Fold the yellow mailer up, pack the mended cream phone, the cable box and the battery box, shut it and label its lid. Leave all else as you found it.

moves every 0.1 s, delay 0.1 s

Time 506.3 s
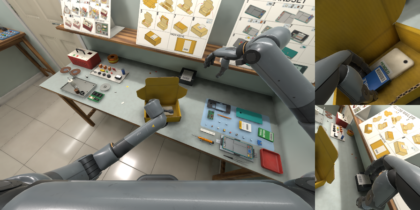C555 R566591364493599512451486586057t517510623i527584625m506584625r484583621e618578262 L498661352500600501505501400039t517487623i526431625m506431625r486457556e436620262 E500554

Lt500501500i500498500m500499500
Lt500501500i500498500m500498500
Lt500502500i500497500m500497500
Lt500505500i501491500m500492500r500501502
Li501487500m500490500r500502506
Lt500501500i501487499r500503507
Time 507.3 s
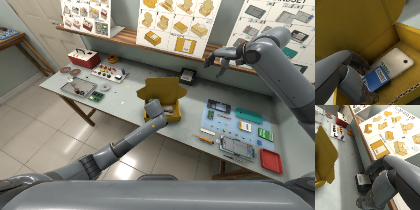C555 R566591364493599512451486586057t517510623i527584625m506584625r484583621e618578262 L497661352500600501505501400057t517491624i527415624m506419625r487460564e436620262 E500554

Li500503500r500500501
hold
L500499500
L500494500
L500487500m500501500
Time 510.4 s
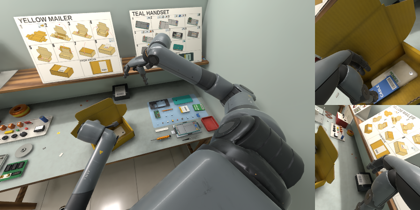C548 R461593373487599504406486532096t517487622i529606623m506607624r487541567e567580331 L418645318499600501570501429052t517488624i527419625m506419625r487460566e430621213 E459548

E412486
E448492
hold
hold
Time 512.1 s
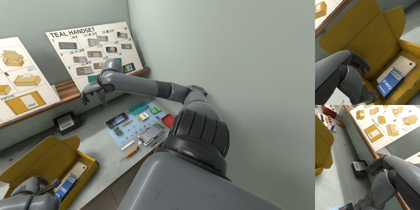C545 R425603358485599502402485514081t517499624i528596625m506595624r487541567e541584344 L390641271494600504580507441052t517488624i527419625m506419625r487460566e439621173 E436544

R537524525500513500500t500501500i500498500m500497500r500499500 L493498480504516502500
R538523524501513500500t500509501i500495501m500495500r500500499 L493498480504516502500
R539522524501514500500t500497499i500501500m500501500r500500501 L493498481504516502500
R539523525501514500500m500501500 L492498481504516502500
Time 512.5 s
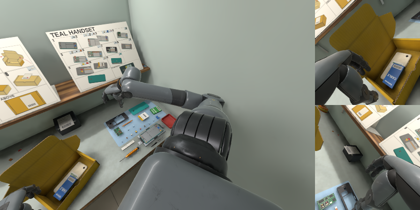C545 R443613369485599506407484534073t517503624i528592625m506592624r487540567e557588334 L387639262492599511562513423052t517488624i527419625m506419625r487460566e438617157 E436544

R538524525501514500500 L493497480504515503500
R538524525500514500500 L494497480504515502500
R538523525500513501500r500500499 L494498480504516502500
R538523525501513501500 L494498481504515502500
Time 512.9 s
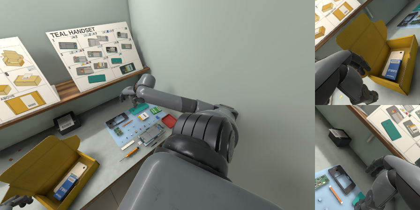C545 R460624380486599509417483553076t517501624i528593625m506593624r487540567e566593323 L385637254492598519541520411052t517488624i527419625m506419625r487460566e436608144 E436544

R538523525501514500500 L495498488502509501500
R538523524501514500500
R538522525501514500500
R538523526500514500500
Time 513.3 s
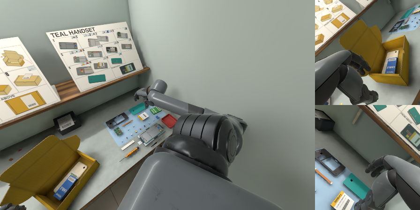C545 R477634391487598513430482569076t517501624i528593625m506593624r487540566e571597313 L383637250493597523527524407052t517488624i527419625m506419625r487460566e433601137 E436544

R538523525500514501500
R536524524501512500500
R525529520501507500500
R514535517
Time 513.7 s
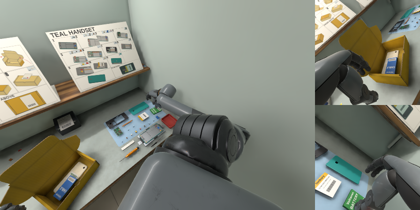C545 R494644402489598515445481581076t517501624i528593625m506593624r487540566e571601307 L383637250493597523527524407052t517488624i527419625m506419625r487460566e433601137 E436544

R509539516
R508537514
R505522508
hold
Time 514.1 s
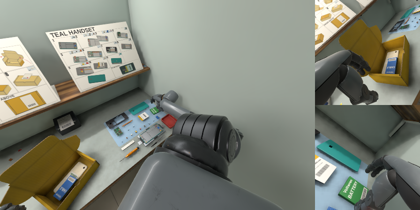C545 R499660409489598515447481582076t517501623i528593625m506593624r487540566e567604308 L383637249493597523527524407052t517488624i527419625m506419625r487460566e433601137 E436544

hold
hold
R498505500496501497500
R497510500492502494500
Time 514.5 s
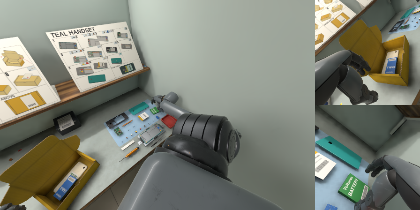C545 R500662409489598516447481582076t517501623i528593625m506593624r487540566e566605309 L383637250493597523527524407052t517488624i527419625m506419625r487460566e433601137 E436544

R497512502491501493500
R498511502491500494500
R500506501
hold
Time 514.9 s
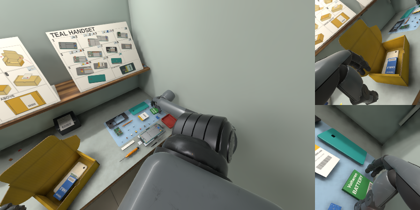C545 R499667409498600503447497585076t517501623i528593625m506593624r487540566e563603315 L383637249493597523527524407052t517488624i527419625m506419625r487460566e433601137 E436544

R500499499500500500500
hold
hold
R500501500
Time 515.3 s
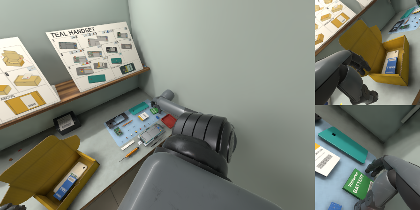C545 R499667409499600502447498585076t517501623i528593625m506593624r487540566e562603316 L383637250493597523527524407052t517488624i527419625m506419625r487460566e433601137 E436544

R500502500
R500503500
R500502500
hold
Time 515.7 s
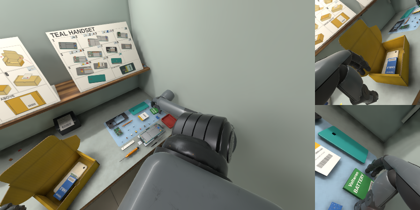C545 R499668409499600502447498585076t517500623i528593625m506593624r487540566e562603316 L383637250493597523527524407052t517488624i527419625m506419625r487460566e433601137 E436544

hold
R500503500
R500505500
R500500500
hold
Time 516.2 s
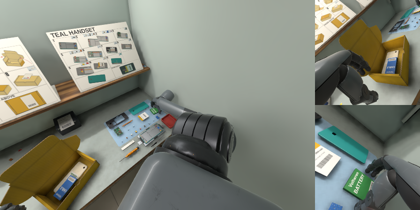C545 R499668410499600502447498585077t516500623i528593625m506593624r487540566e562604316 L383637250493597523527524407052t517488624i527419625m506419625r487460566e433601137 E436544

hold
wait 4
R501501500
R501502500t501501500
hold
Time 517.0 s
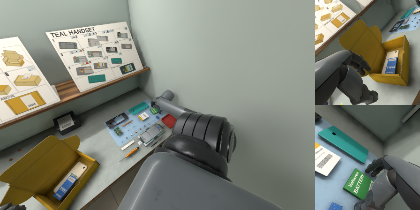C545 R499668409499600502447498585076t517500623i528593625m506593624r487540566e562603316 L383637250493597523527524407052t517488624i527419625m506419625r487460566e433601137 E436544

hold
R500502500t500506500i500497499m500495500
hold
Rt500507500i500496500m500495500
Rt500507500i499494500m500495500
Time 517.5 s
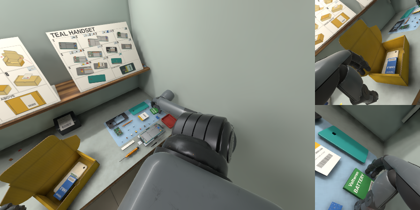C545 R499668409499600502447498585071t517502623i527590624m506589624r487540566e562603316 L383637250493597523527524407052t517488624i527419625m506419625r487460566e433601137 E436544

Ri499494500m500495500
R500503501t500507500i500495500m500495500
Rt500507500i499495500m500495500
Ri499494500m500495500
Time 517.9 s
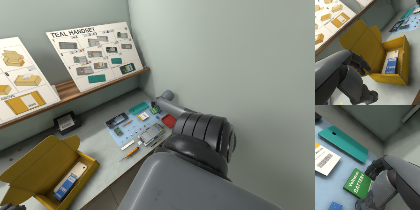C545 R499668409499600501447498585062t517505623i527583624m506584624r487540566e562603316 L383637250493597523527524407052t517488624i527419625m506419625r487460566e433601137 E436544

Rt500507500m500495500
R500502500t500502501i500499500m500495500
Rt500506501i500499500m500499500
R500503500t501511500i500496500m500497499r500500498
Rt501517499i500494499m500495498r500500497
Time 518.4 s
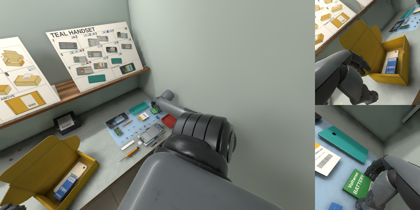C545 R499668409499600502447498585057t516506624i527580625m506580625r487540566e562603316 L383637250493597523527524407052t517488624i527419625m506419625r487460566e433601137 E436544

Rt502518499i499493500m500494499
R500503501t502518499m500493499r500500497
Ri499493500r500500497
R500502501
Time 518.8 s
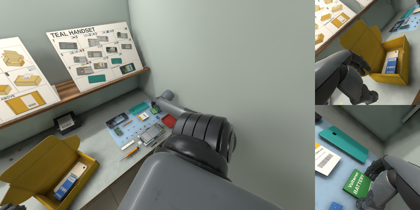C545 R499668409499600501447498585055t516508623i526579625m506580624r487540563e562603316 L383637250493597523527524407052t517488624i527419625m506419625r487460566e433601137 E436544

Rr500500497
hold
hold
R500498500r500501498
R500495500502500501500
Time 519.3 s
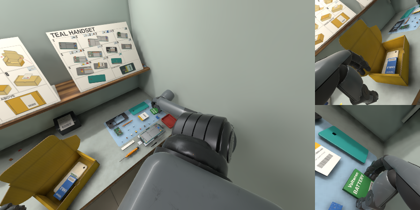C545 R499668409499600501447498585055t516508623i526579625m506580624r487540559e562603316 L383637250493597523527524407052t517488624i527419625m506419625r487460566e433601137 E436544

R500492500506500503500
R500490498508500505500r500501499
R501490497508500506500
R501491498508500506500
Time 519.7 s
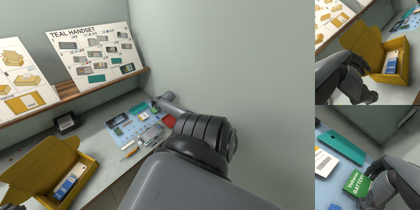C545 R499665409495600508447490584055t516508624i527580625m506580625r487542558e564604312 L383637249493597523527524407052t517488624i527419625m506419625r487460566e433601137 E436544

R501496499505500503500
R500499500502500501500
hold
R500500500
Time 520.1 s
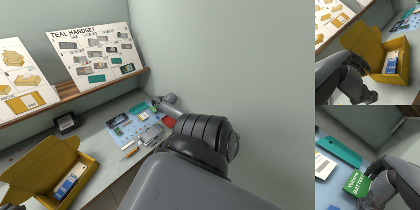C545 R499663409490598516448481583055t516508624i527580625m506580625r487542557e565606308 L383637249493597523527524407052t517488624i527419625m506419625r487460566e433601137 E436544

E502500
E516503
E543507
E576512
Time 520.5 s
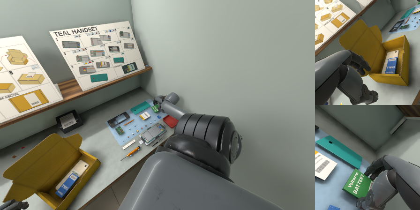C545 R506663409491598517451481585055t516508624i527580625m506580625r487542557e568606305 L384636254494597523524524406052t517488624i527419625m506419625r487460566e430601139 E438545

E607517
E630521
E641523
E640522
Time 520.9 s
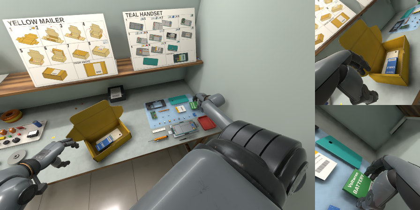C549 R586661387499598519494481598055t516508624i527580625m506580625r487542557e595604267 L407635304505597523479524405052t517488624i527419625m506419625r487460566e397599181 E465549

E626520
E600516
E566511
hold
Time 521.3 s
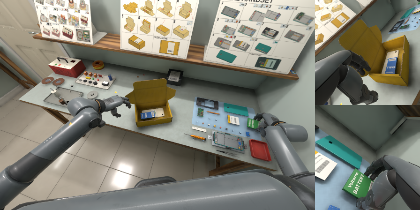C554 R654659323509598517545481587055t516508624i527580625m506580625r487542557e601603214 L458633341516597518434524429052t517488624i527419625m506419625r487460566e387597240 E495554

hold
hold
hold
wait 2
R499496500
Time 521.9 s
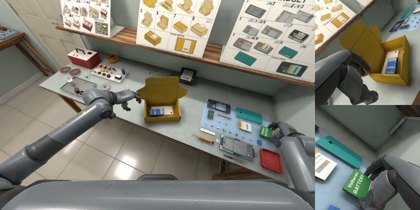C555 R661659311510598516551481584055t516508624i527580625m506580625r487542557e600602206 L467633344517597516429524434052t517488624i527419625m506419625r487460566e388597249 E500554

R492479502
R483462504
R474461507499498500500
R467469510498496501500
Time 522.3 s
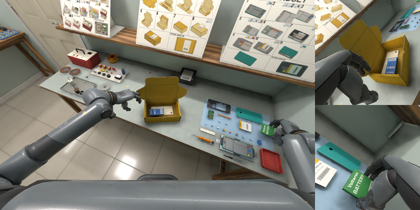C555 R658650311510598516551481584055t516508624i527580625m506580625r487542557e600601204 L467633344517597516429524434052t517488624i527419625m506419625r487460566e388597249 E500554

R460480514497494501500
R455489518497492501500
R452492519496491502500
R451493519496491502500
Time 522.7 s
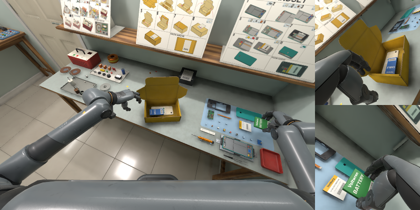C555 R641641318508599514544484588055t516508624i527580625m506580625r487542557e600600204 L467633344517597516429524434052t517488624i527419625m506419625r487460566e388597249 E500554

R451493519496492502500
R452492519496492502500
R452492519497491502500
R452492518497491502500
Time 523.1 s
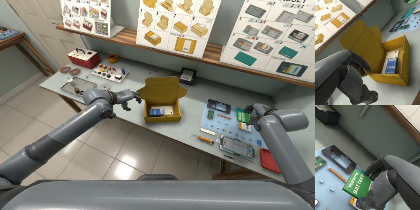C555 R619637326504600508533491594055t516508624i527580625m506580625r487542557e603602210 L467633344517597516429524434052t517488624i527419625m506419625r487460566e388597249 E500554

R452492518496492502500e507502526
R452493518496492501500
R451495515497492501500
R450497511498492501500
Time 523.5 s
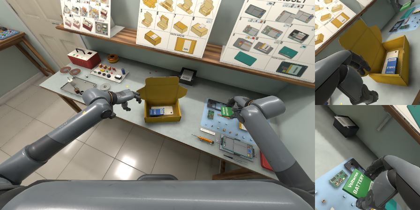C555 R598634334502600503520497598055t516508624i527580625m506580625r487542557e605603221 L467633344517597516429524434052t517488624i527419625m506419625r487460566e388597249 E500554

R449499508499493501500
R448501506500493501500
R448502505501493501500
R448502505500493501500
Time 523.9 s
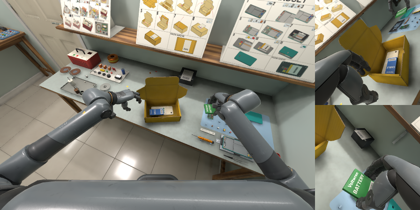C555 R575634339501600501509499600055t516508624i527580625m506580625r487542557e602607231 L467633344517597516429524434052t517488624i527419625m506419625r487460566e388597249 E500554

R448502504500494500500
R448502504500494500500
R449505505500495500500
R449507507
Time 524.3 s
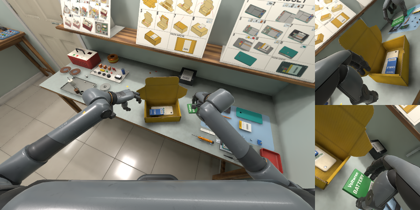C555 R552635341500600501500499600055t516508624i527580625m506580625r487542557e596612241 L467633344517597516429524434052t517488624i527419625m506419625r487460566e388597249 E500554

R449508509500498501500
R451508511500498501500e476506526
R461509516
R472509520501499500500
